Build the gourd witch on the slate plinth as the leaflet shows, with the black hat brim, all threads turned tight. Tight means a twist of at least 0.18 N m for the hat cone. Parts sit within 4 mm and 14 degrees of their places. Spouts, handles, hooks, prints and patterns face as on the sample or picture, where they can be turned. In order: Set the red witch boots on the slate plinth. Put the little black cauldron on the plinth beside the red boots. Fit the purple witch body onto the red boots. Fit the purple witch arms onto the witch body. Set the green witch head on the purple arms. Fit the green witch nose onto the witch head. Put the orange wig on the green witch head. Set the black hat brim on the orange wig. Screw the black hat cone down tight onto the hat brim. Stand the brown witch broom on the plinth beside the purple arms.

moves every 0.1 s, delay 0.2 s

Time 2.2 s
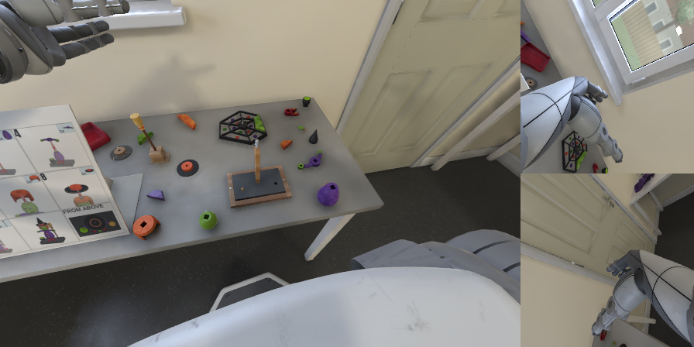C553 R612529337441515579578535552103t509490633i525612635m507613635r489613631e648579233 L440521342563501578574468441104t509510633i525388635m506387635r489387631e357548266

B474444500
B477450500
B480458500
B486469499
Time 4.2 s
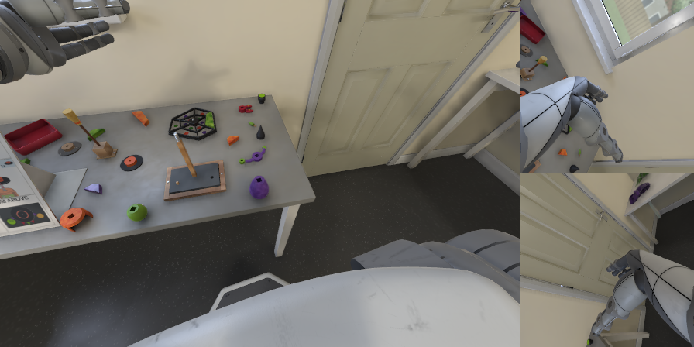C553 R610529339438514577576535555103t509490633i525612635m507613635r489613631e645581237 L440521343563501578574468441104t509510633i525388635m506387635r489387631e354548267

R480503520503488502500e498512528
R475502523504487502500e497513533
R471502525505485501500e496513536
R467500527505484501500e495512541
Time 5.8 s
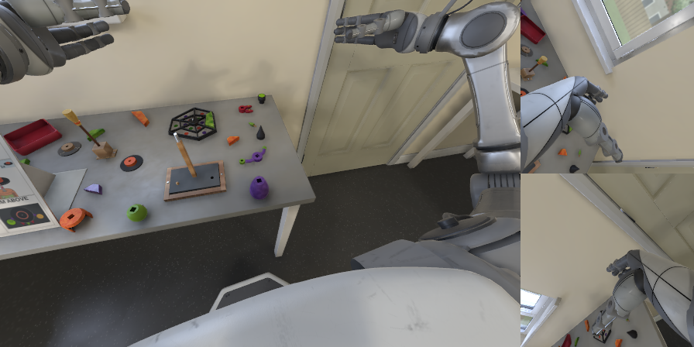C553 R541540385401514505508521597103t509490633i525612635m507613635r489613631e626586308 L440521342563501578574468441104t509510633i525388635m506387635r489387631e354548267

R442526519502490485500e477473539
R446526517502491484500e477471536
R452526515503493483500e479467532
R459526515504494483500e480467528
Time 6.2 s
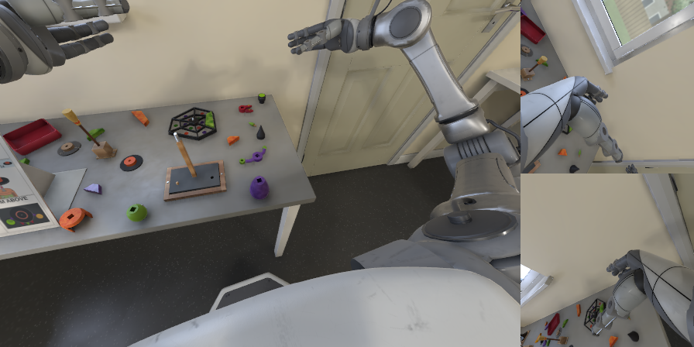C553 R517551393406532490496520598103t509490633i525612635m507613635r489613631e617576324 L440521342563501578574468441104t509510633i525388635m506387635r489387631e354547267

R467526514505494483500e481467524
R474525514505495483500e481469521
R481523514506496483500e481468519
R488520515506497484500e484469515
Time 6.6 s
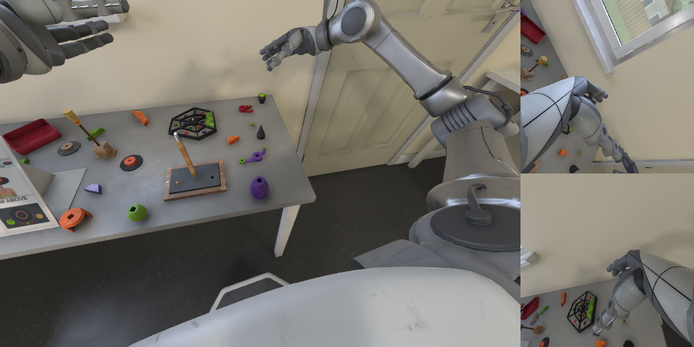C553 R501563399417553483490516598103t509490633i525612635m507613635r489613631e609562334 L440521342563501578574468441104t509510633i525388635m506387635r489387631e354547266

R494517515506498485500e486471512
R499515515506499486500e487472510 Le500501500
R502512514505499487500e488474508 Le500501500
R505509513505499488500e490477506
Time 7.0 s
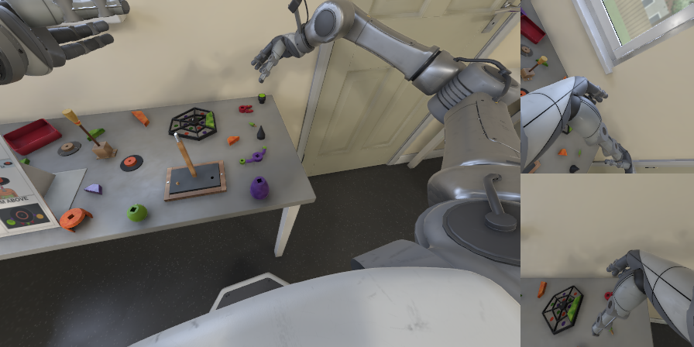C553 R497571405430569484488511599103t509490633i525612635m507613635r489613631e605553338 L440521342563501578574468441104t509510633i525388635m506387635r489387631e354548266

R506506512505500489500e489480506
R507505510504500491500e493483503
R507504509503500492500e493487503
R506501507503500494500e495490502
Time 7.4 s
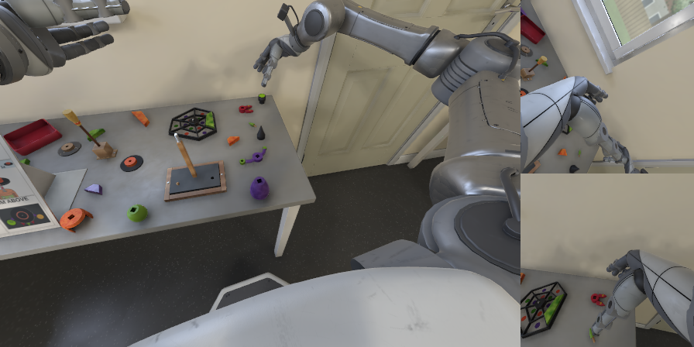C553 R500577412444582489489506599103t509490633i525612635m507613635r489613631e601541340 L440521342563501578574468441104t509510633i525388635m506387635r489387631e354547266

R504500504502500496500e494494503
R503500501e496496502
R501499500501500499500e498499501
hold
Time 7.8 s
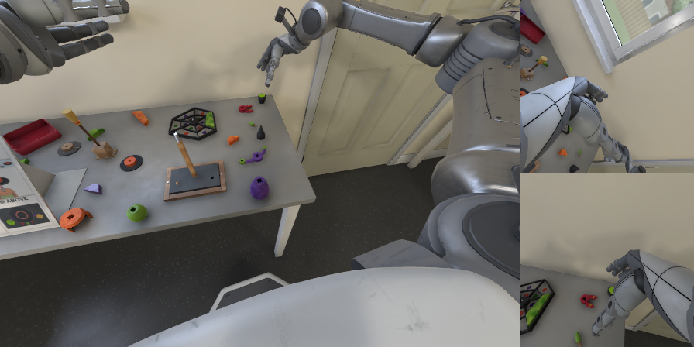C553 R502578415450586491489504599103t509490633i525612635m507613635r489613631e600538341 L440521342563501578574468441104t509510633i525388635m506387635r489387631e354547266

hold
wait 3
R500498498
hold
R500498498
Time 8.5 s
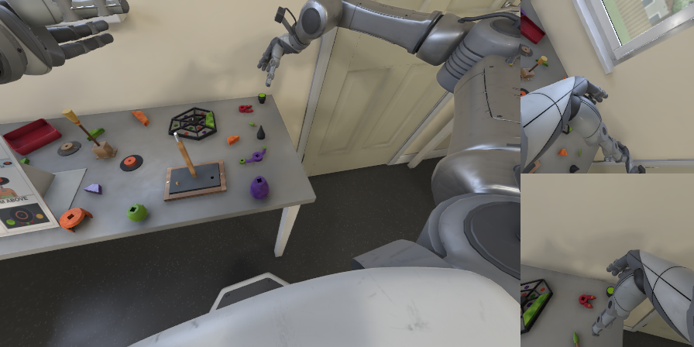C553 R502578415451587491489503599103t509490633i525612635m507613635r489613631e600538341 L440521342563501578574468441104t509510633i525388635m506387635r489387631e354547266

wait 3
Ri499500500m500498500
Ri497500500m499479498r499489501
Ri494500500m498453484r499455493
Ri493500500m500443458r500437468
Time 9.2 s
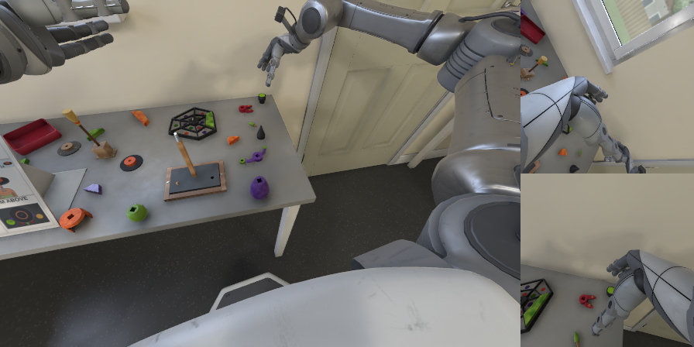C553 R502578414451587491489503599102t509490633i524612635m506606635r488610632e600538341 L440521342563501578574468441104t509510633i525388635m506387635r489387631e354547266

Rm501460455r501448444
Rm502484469r502477451
Rm501496488
Rm500499493r500501492
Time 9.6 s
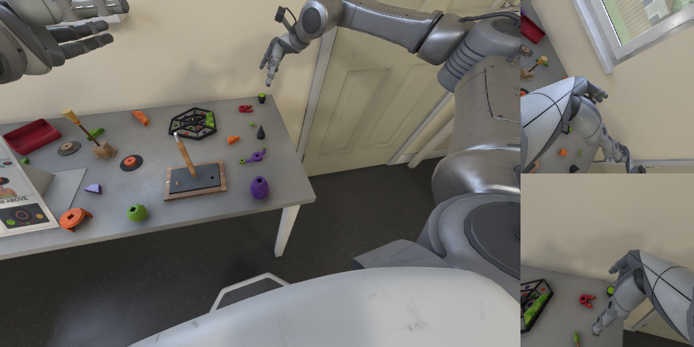C553 R502578414451587491489503599073t509490633i517611635m506548588r489543580e600538341 L440521342563501578574468441104t509510633i525388635m506387635r489387631e354547266

Rt500502501i499500500m500500495
R497502500t501506501i500496501 L496499498499500501500
R493507501t502509501i500493501 L489498497498499503500
R486516504t502510500i500491500 L478498496496498506500
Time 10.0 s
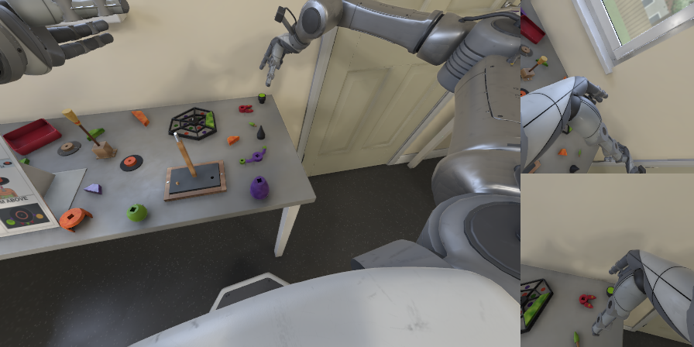C553 R502578415451587492489503599070t509492633i516609635m507547581r489544572e600538341 L439521342563501578574468441104t509510633i525388635m506387635r489387631e354547266

R479524506i500490499 L467498495494497510500
R475531508i500490499 L457497495491497512500
R474534507t501502499i500490500 L452497494489496513500
R477535506t501505500i500490500 L450497494489496514500
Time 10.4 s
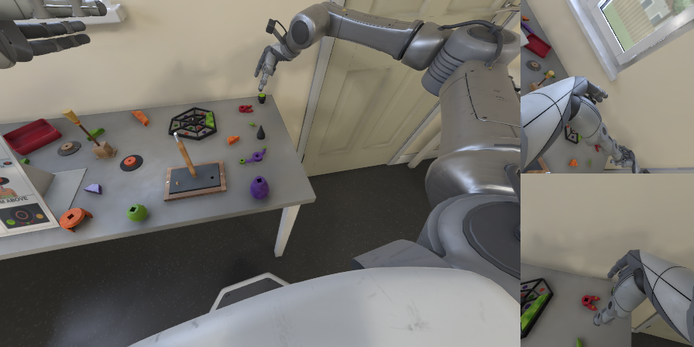C553 R495587417451587491489504599052t511502634i517596635m507547581r489544572e593543345 L427521341559516579580473446104t509510633i525388635m506387635r489387631e349542253

R482535504t502509500i500490500 L449496494489496515500
R488529501t502510500i500495500 L449496494488496514500
R494521499t502511500i500496500 L450497494487495513500
R498512499t500499500i500499500 L450497494487495513500
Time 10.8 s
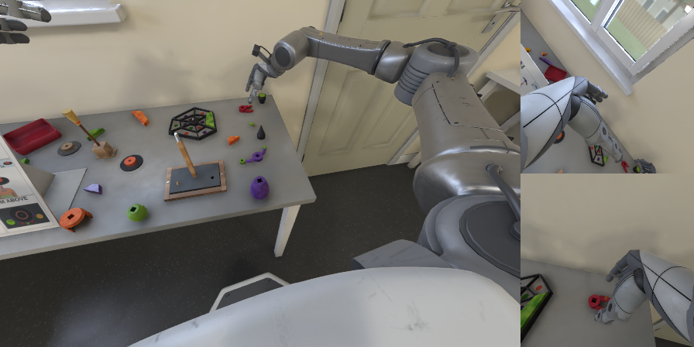C553 R487600419451587491489504599040t512509634i517585635m507547581r489544572e587548348 L408521339550536578586480454104t509510633i525388635m506387635r489387631e346537240

R500505499t500509499i501487498m500500498r500500498 L450497495487495514500
Rt500498500i500499500m500500499r501500500 L453498495488496513500
Rt500502500 L458498496489496511500
Rt500502500m500500501r500500501 L467498497491496508500
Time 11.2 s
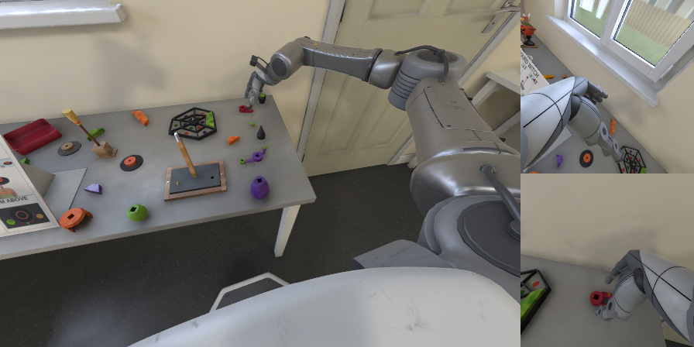C553 R486605419451587491489504599028t513517634i517576634m507547579r489544571e585551348 L387521337537559572592489462104t509510633i525388635m506387635r489387631e346531231

Rt501514498i501487498m500500499r500500499 L477498498494497506500
Rt500501500i499500500m500500501r499500500 L488499498496499504500
Rt500501500i500501500
Rt499496501i499507501m500500501 L500498499
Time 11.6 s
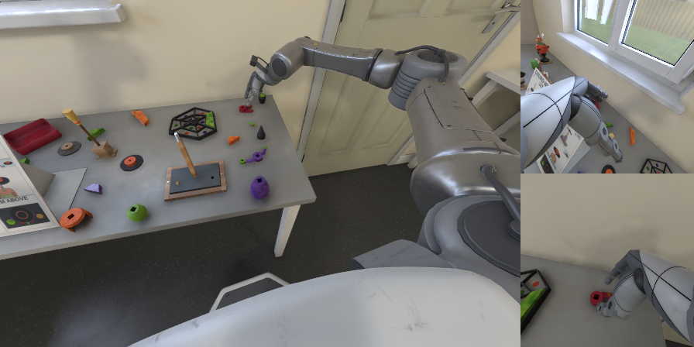C553 R486605419451587491489503599020t514524633i517574634m507547579r489544571e585551348 L374522336528570566594495466104t509510633i525388635m506387635r489387631e346528228

hold
Rr501500500
Ri500501500
L502499499
L503498498
hold
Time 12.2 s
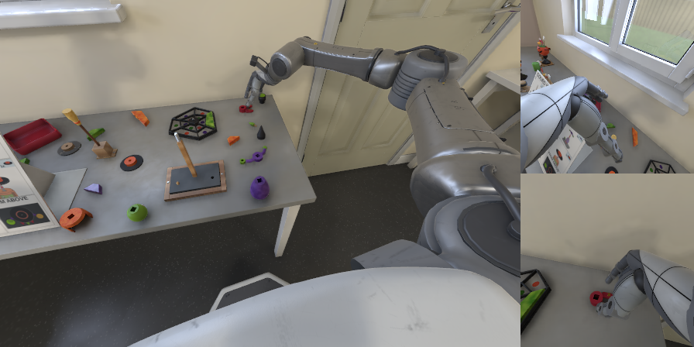C553 R486605419451587491489503599028t514520634i516581635m507547580r490544571e585551348 L373522336527571565594495467104t509510633i525388635m506387635r489387631e346528228

R501499500
hold
hold
R498504498
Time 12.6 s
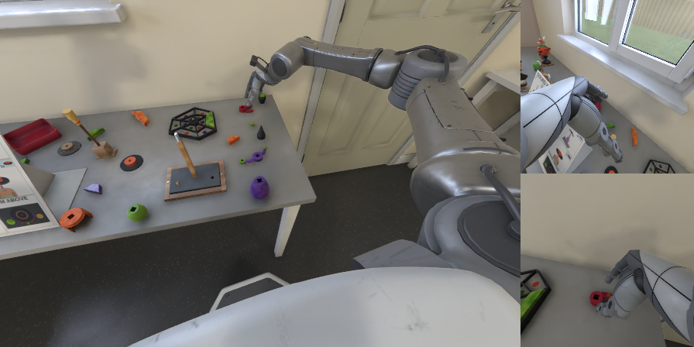C553 R486605420451587491489503599028t514520634i516581635m507547580r490544571e585551348 L374521335527571565594495467104t509510633i525388635m506387635r489387631e346528228

R495509497
R493513497
R493513497
R493512497
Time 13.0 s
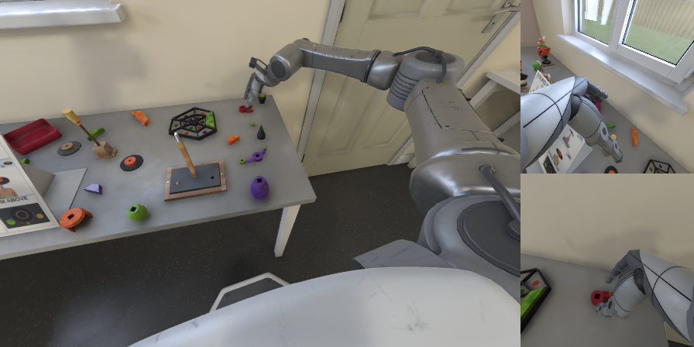C553 R485607419451587491489503599028t514520634i516581635m507547580r490544571e584553349 L373521335527571565594495467104t509510633i525388635m506387635r489387631e346528228

R494510498 L501499499
R497506499
hold
hold
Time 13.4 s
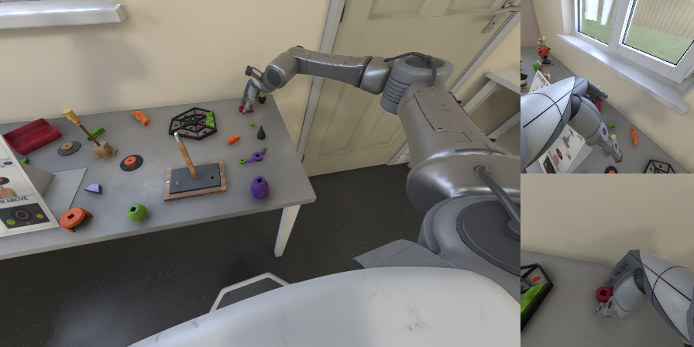C553 R482612419451587491489504599028t514520634i516581635m507547580r490544571e582555349 L374521335527571565594495466104t509510633i525388635m506387635r489387631e346528228

Rt501502500i500499500
Rt501505500i500495500
hold
Rt501504500i500495500
Rt501504500i500495500
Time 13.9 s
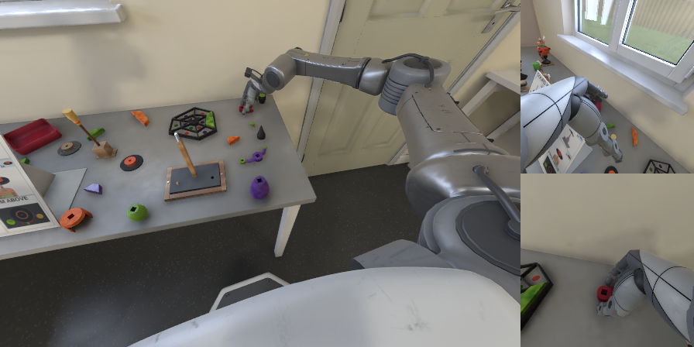C553 R482613419451587492489503599023t514523634i517579635m507547580r490544571e582555349 L373521335527571565594495466104t509510633i525388635m506387635r489387631e346528228

hold
Rt501504500i500495500
Rt501504500i500495500
Ri500495500
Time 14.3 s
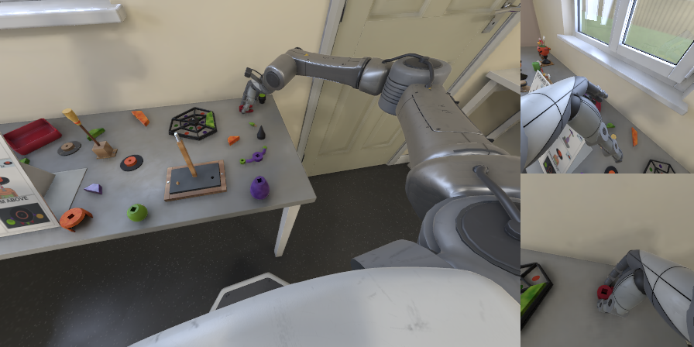C553 R482613419451587492489503599016t515527634i517574635m507547580r490544571e582555349 L373521335527571565594495466104t509510633i525388635m506387635r489387631e346528228

Rt500503499i500496499
Rt501510497i501489496m500500497r500500498
Rt501517495i502484494r500500497
R501498498t501511498i501491498m500500496r500500497
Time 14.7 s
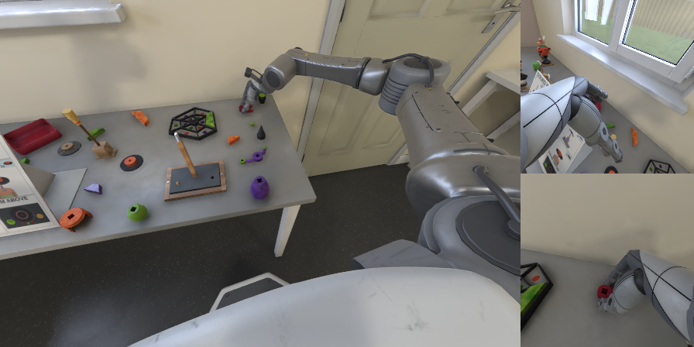C553 R482613419451587492489503599013t515529634i517571635m507547579r490544571e582555349 L373521335527571565594495466104t509510633i525388635m506387635r489387631e346528228

R501490497500501500500t500508498i501494499m500500497r500500497
R501481493500503500500t500508498m500500497r500500497
R500474482500507500500t500507498i501492498m500500497r500500497
R500471470500512500500t500507498m500500497r500500497
